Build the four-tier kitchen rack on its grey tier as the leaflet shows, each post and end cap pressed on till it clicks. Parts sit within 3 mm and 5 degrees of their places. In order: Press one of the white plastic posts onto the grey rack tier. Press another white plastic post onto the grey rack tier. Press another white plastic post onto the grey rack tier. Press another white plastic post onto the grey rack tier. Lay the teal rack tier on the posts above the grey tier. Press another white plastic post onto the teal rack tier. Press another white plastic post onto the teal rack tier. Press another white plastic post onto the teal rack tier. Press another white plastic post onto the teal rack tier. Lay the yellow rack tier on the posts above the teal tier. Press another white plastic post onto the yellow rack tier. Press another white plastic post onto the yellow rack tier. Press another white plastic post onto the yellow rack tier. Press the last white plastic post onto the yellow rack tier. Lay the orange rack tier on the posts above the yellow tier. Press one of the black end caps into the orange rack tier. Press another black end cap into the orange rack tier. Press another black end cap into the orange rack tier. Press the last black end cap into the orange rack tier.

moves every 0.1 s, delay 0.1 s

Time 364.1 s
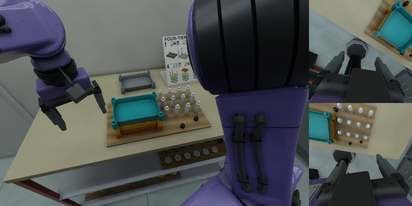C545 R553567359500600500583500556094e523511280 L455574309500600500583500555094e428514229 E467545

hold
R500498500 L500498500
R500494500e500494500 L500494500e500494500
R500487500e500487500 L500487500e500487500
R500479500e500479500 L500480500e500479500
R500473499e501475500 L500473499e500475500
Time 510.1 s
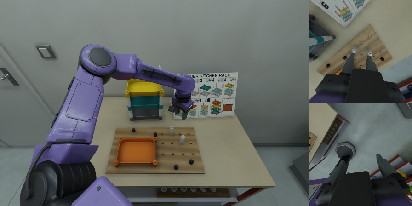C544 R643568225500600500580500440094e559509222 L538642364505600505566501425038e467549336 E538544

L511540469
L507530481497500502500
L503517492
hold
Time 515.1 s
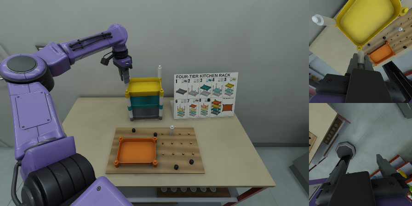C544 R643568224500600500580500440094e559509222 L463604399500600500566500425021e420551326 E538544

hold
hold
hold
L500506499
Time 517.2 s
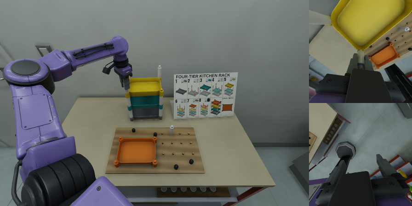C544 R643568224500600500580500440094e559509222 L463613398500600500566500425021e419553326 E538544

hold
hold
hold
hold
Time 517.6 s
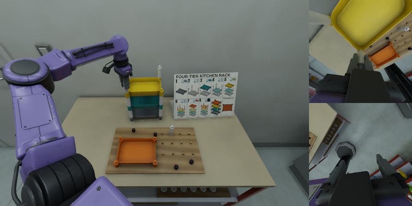C544 R643568225500600500580500440094e559509222 L463613398500600500566500425021e419553327 E538544

hold
L500501500
L500503500
hold
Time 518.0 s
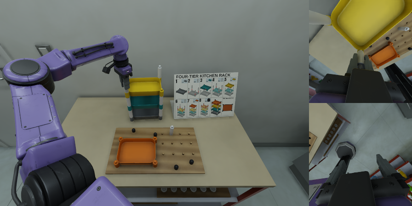C544 R643568224500600500580500440094e559509222 L463613398500600500566500425021e419553327 E538544

L500501500500501500517
hold
hold
hold
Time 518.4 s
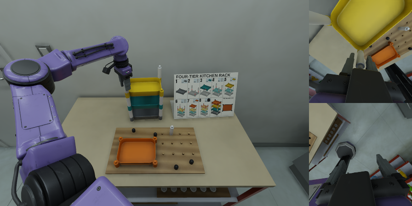C544 R643568224500600500580500440094e559509222 L463614398500600500565500424038e419553327 E538544

L500498499
L500492499
L500483499
L500466500e503491498
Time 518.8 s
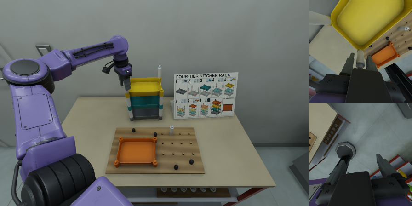C544 R643568225500600500580500440094e559509222 L463611398500600500565500424038e419553326 E538544

L502452499e505486497
L513447495501500498500
L525453489502500497500
L540476483503500496500
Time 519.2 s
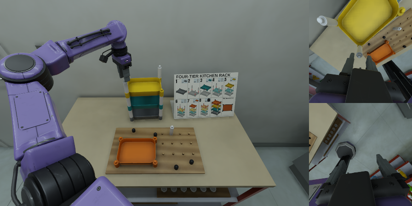C544 R643568225500600500580500440094e559509222 L466596397502600501565500424038e421547325 E538544

L550501479504500495500
L554523477505500494500
L554533477505500493500e499507503
L552538478506500493500e500510505
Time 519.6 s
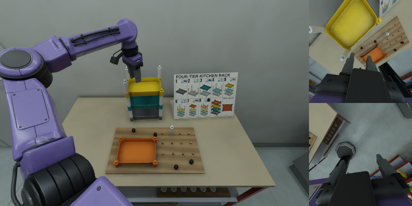C544 R643568225500600500580500440094e559509222 L483599390507599507565500424038e422546325 E538544

L551540478506500492500
L551541478506500492500
L551542478506500492500
L551543479506500492500
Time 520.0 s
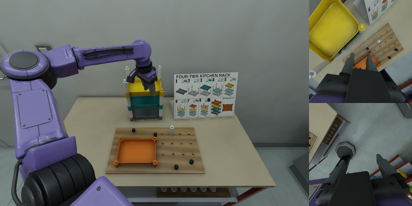C544 R643568225500600500580500440094e559509222 L501612383515598514566501425038e425547327 E538544

L550544479506500492500e520504512
L547546480506500492500
L544548481506500492500
L540551483506501492500
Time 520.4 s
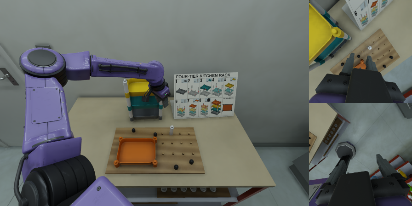C544 R643568225500600500580500440094e559509222 L519629376523595521566501425038e432548332 E538544

L536555485506501492500e531509514
L530558487505501493500e531513514
L523557490504500494500e529516513
L514547494503500495500e523516510
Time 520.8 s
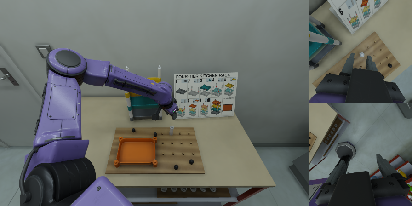C544 R643568225500600500580500440094e559509222 L528646372529592526566500425038e444551336 E538544

L507535497e515513507
L502520498
L500509499
hold
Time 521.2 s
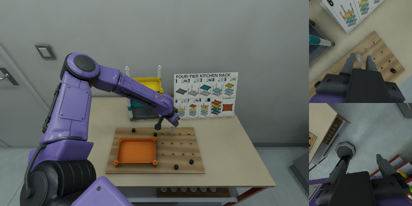C544 R643568225500600500580500440094e559509222 L530655371532591527566500424038e448554338 E538544

hold
hold
L500506500
L500514500
L500525500
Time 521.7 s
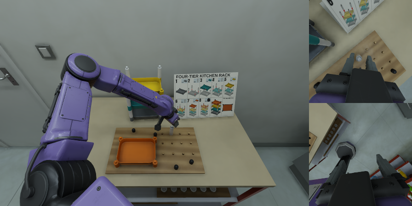C544 R643568225500600500580500440094e559509222 L530657371532591527566500425038e448555339 E538544

L500532501
L500535500
L500533500e511521506
L500527499
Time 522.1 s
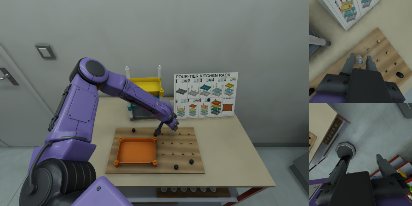C544 R643568224500600500580500440094e559509222 L530669371532591527566500424038e453561340 E538544

L499520499
L499511500
hold
L500501500
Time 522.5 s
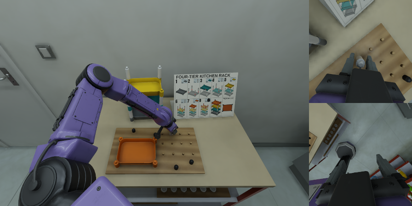C544 R643568225500600500580500440094e559509222 L530673371532591527566500424038e454564341 E538544

L500500500500500500462
hold
hold
hold
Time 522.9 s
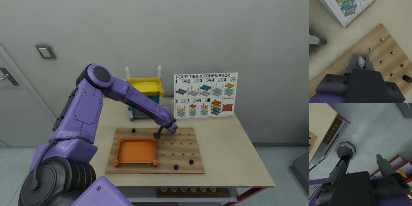C544 R643568225500600500580500440094e559509222 L530673371532591527566500425024e454565341 E538544

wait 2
L500493500
L500484500
L500469501
L499455502
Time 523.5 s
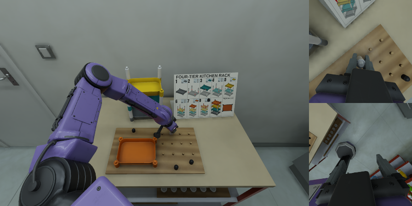C544 R643568224500600500580500440094e559509222 L530669371532591527566500424023e453562341 E538544

L498443504e477472490
L496436508e472474488
L493434512e469478487
L491433517e470482487
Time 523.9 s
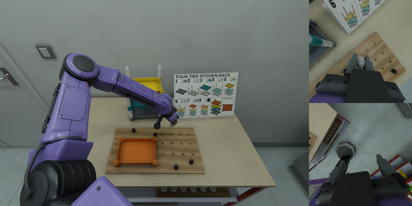C544 R643568225500600500580500440094e559509222 L528646375532590528566500425023e444552337 E538544

L489435522e472486488
L487437527e476490489
L485440532e480494491
L483442535e484496493
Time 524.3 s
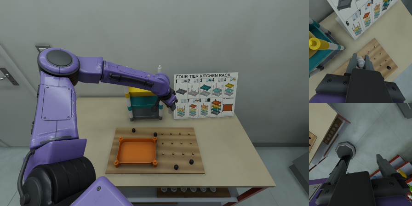C544 R643568225500600500580500440094e559509222 L524627382532591527566500424023e435549333 E538544

L481444539
L480446540
L479450542
L480456540
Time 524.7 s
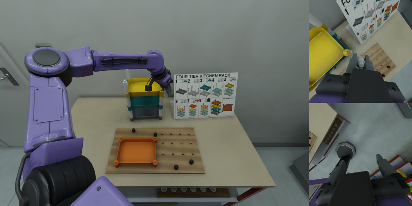C544 R643568225500600500580500440094e559509222 L516607397532591527566499424023e432548331 E538544

L485476530
L492496518
L497507507
L499506502501500500500
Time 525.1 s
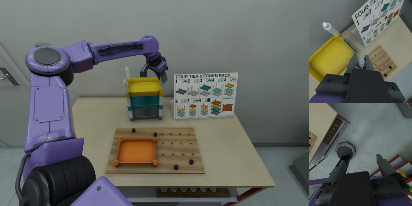C544 R643568224500600500580500440094e559509222 L513604403532591527566500424023e434547332 E538544

hold
hold
hold
L501506501
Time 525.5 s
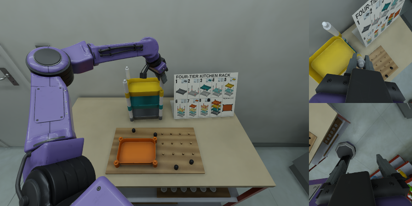C544 R643568225500600500580500440094e559509222 L513605403532591528565500424023e433548332 E538544

L501513501
L501518501499500500500
L501518500
L500517500e500508503
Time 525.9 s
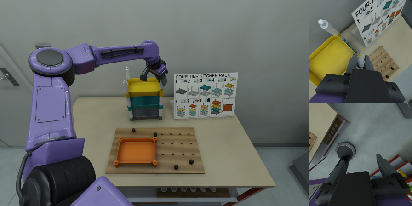C544 R643568224500600500580500440094e559509222 L514609403532591527565499424023e434549333 E538544

L500516500
L501514501
L501512502
L501511502
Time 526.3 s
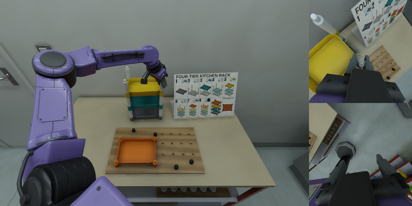C544 R643568225500600500580500440094e559509223 L514613404533590528565500424023e435550334 E538544

hold
hold
hold
hold
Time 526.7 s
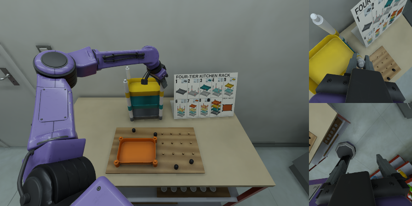C544 R643568225500600500580500440094e559509223 L514613404533590528565500424023e435551334 E538544

L499504501
L499499500
L499498499
hold
hold
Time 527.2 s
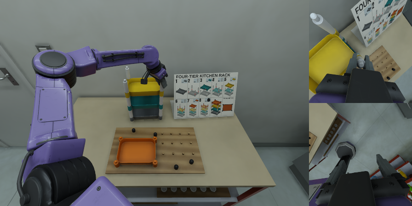C544 R643568224500600500580500440094e559509222 L514613403532591527566499424023e434550333 E538544

hold
L500498499
hold
hold
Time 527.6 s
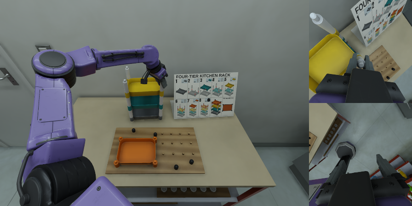C544 R643568224500600500580500440094e559509222 L514613403532591527565499424023e434550333 E538544

L500501500
L500502500
hold
L499501500501500500514
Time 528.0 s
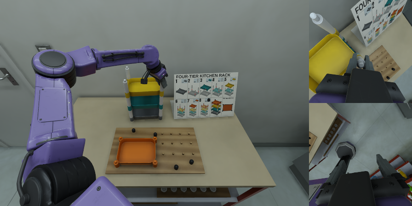C544 R643568225500600500580500440094e559509222 L514613403532591527565499424023e434550333 E538544

hold
hold
hold
L501498500
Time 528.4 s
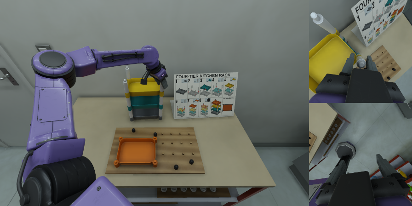C544 R643568224500600500580500440094e559509222 L514613403532591527565500424037e434550333 E538544

L501491499
L501480500
L500463500
L499450500e501488495
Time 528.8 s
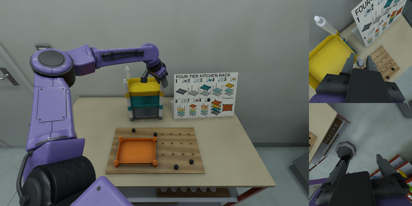C544 R643568224500600500580500440094e559509222 L514608403532591528565500424037e434548332 E538544

L500450499
L500461499
L500478500
hold
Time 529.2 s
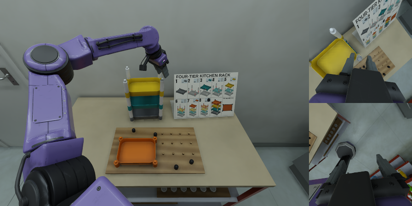C544 R643568225500600500580500440094e559509222 L514593403532591528565500424037e435545331 E538544

hold
hold
hold
hold
Le505489496
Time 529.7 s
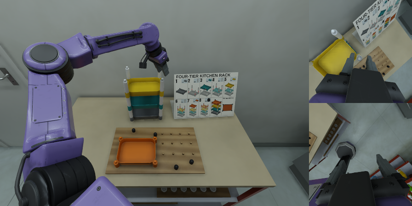C544 R643567225500600500580500440094e559509222 L514593403532591527565500424037e435544331 E538544

Le510478491
Le516468486
Le520466484
Le524467483
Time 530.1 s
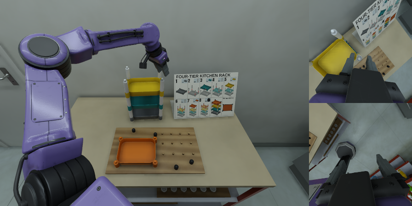C544 R643568224500600500580500440094e559509222 L514593403532591527565500424037e439536327 E538544

Le527469483
Le529472483
Le531475483
Le533478483
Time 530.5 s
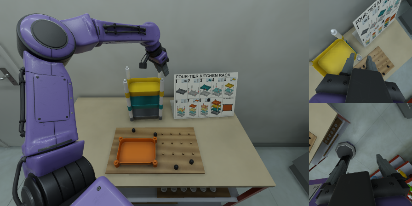C544 R643568225500600500580500440094e559509222 L514593403532591527565499424037e448526321 E538544

Le535481483
Le534485485
hold
hold
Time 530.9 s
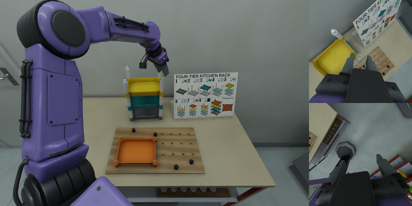C544 R643568225500600500580500440094e559509222 L514593403532591527565500424037e459521316 E538544

hold
hold
L495501495499498500492
L492503489499495500500
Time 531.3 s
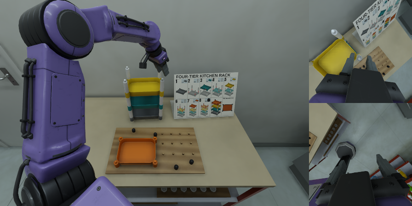C544 R643568224500600500580500440094e559509222 L514593403532591527566499424035e460520316 E538544

L489509482497489500500
L487516478496483499500
L486521478495478499500
L485523479494477499500
